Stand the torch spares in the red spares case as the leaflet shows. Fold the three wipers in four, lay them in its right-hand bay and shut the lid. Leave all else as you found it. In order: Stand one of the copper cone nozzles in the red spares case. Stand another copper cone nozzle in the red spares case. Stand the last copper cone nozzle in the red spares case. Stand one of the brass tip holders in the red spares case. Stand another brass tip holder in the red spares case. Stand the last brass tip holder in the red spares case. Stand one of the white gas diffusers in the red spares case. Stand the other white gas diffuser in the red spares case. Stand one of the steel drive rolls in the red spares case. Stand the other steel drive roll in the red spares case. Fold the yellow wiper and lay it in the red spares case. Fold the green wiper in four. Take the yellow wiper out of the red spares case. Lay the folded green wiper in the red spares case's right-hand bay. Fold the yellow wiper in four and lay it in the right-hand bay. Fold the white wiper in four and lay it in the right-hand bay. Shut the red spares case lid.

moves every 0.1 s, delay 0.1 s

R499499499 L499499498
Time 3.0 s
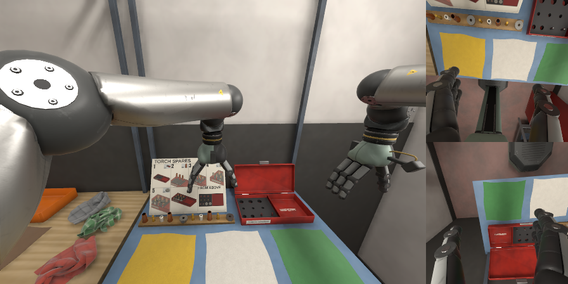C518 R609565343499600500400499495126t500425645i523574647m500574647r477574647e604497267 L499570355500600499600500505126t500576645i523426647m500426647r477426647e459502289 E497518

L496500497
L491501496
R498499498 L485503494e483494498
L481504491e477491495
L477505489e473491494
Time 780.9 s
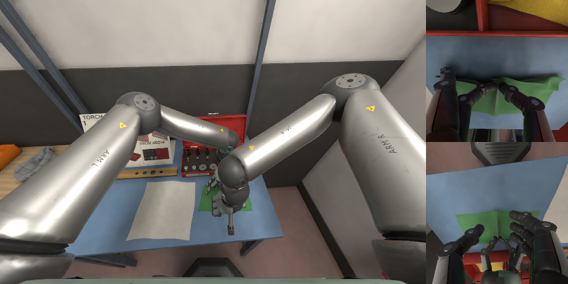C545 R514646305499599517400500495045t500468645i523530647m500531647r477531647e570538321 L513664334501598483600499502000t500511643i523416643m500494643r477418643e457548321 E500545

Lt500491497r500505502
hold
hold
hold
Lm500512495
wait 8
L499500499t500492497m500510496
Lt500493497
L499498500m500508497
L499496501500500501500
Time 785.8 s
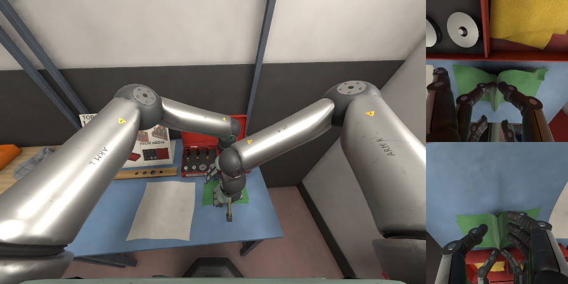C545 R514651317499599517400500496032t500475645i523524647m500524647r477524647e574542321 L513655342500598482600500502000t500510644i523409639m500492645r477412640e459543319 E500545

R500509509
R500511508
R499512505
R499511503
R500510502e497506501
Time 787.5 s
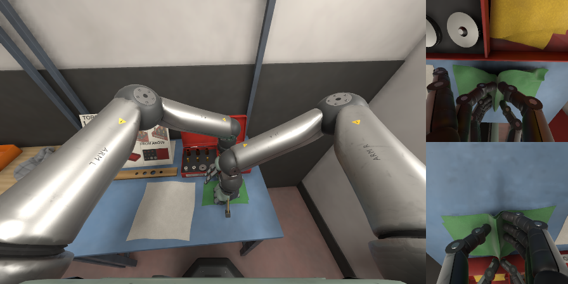C545 R514660322499598517400500496016t500482645i523516647m500516647r477516647e574549321 L513656342500598482600500502000t500510644i523409639m500492645r477412640e459544319 E500545

Rt500505500i500495500m500495500r500495500
Rt500505500i500495500m500495500r500495500
Rt500505500i500495500m500495500r500495500
Rt500505500i500495500m500495500r500494500
Rt500505500i500495500m500494500r500494500
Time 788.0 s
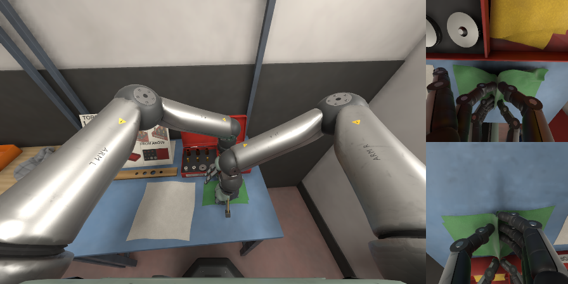C545 R514660322499598517400500496003t500488645i523509647m500509647r477509647e574549321 L513656342500598482600500502000t500510644i523409639m500492645r477412640e459544319 E500545

Rt500505500i500495500m500494500r500494500
Rt500505500i500494500m500494500r500494500
Rt500506500i500494500m500493499r500494500
Rt500503499i500499499m500496498r500498499
Rt500507497i500497499m500493497r500496498
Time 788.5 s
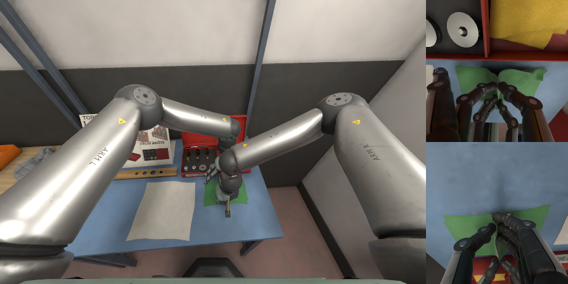C545 R514660322499598517400500496000t500490647i523503647m500507649r477503648e574549321 L513656342500598482600500502000t500510644i523409639m500492645r477412640e459544319 E500545

Rt500511495i500496498m500490496r500495497
Rt500513494i500495498m500489496r500494497
hold
Rr500495498
Rt500512495
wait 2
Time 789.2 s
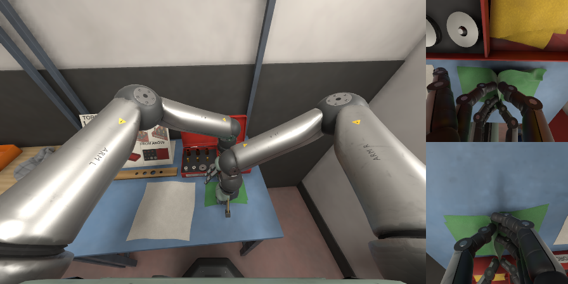C545 R514661322499598517400500496000t500491646i523499645m500508649r477500646e574549321 L513656342500598482600500502000t500510644i523409639m500492645r477412640e459544319 E500545

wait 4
R500500498
hold
hold
hold
R499498499 L499497499
R499496499 L499495499
R500493499 L499494499m500504499
R500491498 L499492499m500503499
R499489498 L499490499
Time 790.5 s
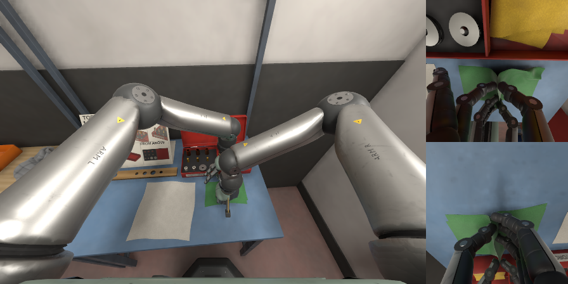C545 R514659322499598517400500496000t500491646i523499645m500508649r477500646e574547321 L513654342500598482600500502000t500510644i523409639m500493645r477412640e459542319 E500545

R499488499 L499489499
R500487499 L499488499t500496499m500504498r500501500
R500485499 L500486499501500500500t500497499m500503499
R499485499 L500486499
R499485498 L499486498r500499500
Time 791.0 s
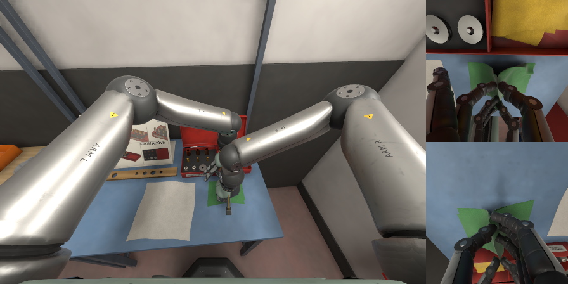C545 R514652322499598517400500496000t500491646i523499645m500508649r477500646e576542320 L513647342500599483600500502000t500510644i523409639m500492646r477413640e457538319 E500545

R499485499 L499486499
R500485499 L499487499r500499500
R500485498e501487497 L500487498
R499485498 L500486498r500500499
R499485498 L500486498500499500500r500499499
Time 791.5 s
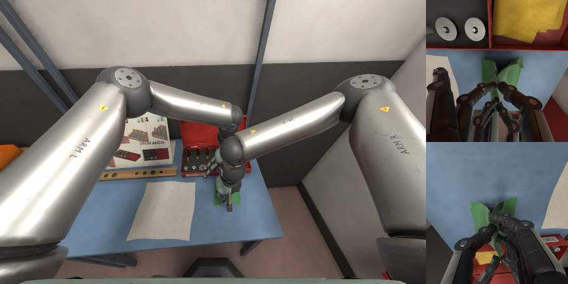C545 R514644321499598518400500496000t500491646i523499645m500508649r477500646e577536319 L513640342500599483600500502000t500510644i523409639m500492646r477412640e456533318 E500545

R500485499 L499486499r500500499
R500485499 L499487499
R500485499 L500487499
R500486498 L500487499
R500487498 L499488499
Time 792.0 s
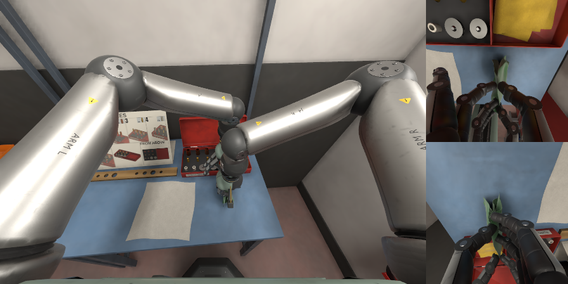C545 R514636321499598518400500496000t500491646i523499645m500508649r477500646e578530317 L513633342500599483600500503000t500510644i523409639m500492646r477412639e455528317 E500545

R499489498 L499490498
R499491499 L499491499
R499493499 L499493499500499500500r500500501
R500495499 L499495499
R500497499
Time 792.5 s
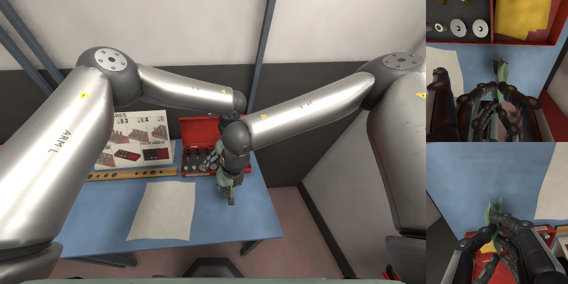C545 R514631321499598517400500496000t500491646i523499645m500508649r477500646e579528316 L513629342501599483600500504000t500510644i523409639m500492646r477411639e454526316 E500545

hold
hold
hold
hold
hold
